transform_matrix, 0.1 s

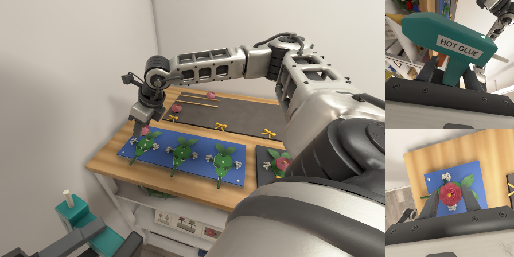R 492 -227 947, 38 20 -91, 46 -89 0, 47. L 266 -15 975, 0 -98 -18, 0 -18 98, 53. Base. Head -46 40. Camera 99 -61 1276, 54 -55 -64, -71 -70 0
right matrix: 0.803 0.462 0.376 0.492 0.419 -0.887 0.196 -0.227 0.424 0.000 -0.906 0.947; gripper: 0.047
left matrix: 1.000 -0.002 0.003 0.266 0.003 -0.176 -0.984 -0.015 0.003 0.984 -0.176 0.975; gripper: 0.053
base: 0.000 0.000 0.000
head: -0.796 0.700

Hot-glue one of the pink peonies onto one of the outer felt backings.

right matrix: 0.799 0.473 0.372 0.489 0.427 -0.881 0.202 -0.223 0.424 -0.002 -0.906 0.947; gripper: 0.044
left matrix: 1.000 -0.003 0.002 0.266 0.002 -0.175 -0.985 -0.016 0.003 0.985 -0.175 0.975
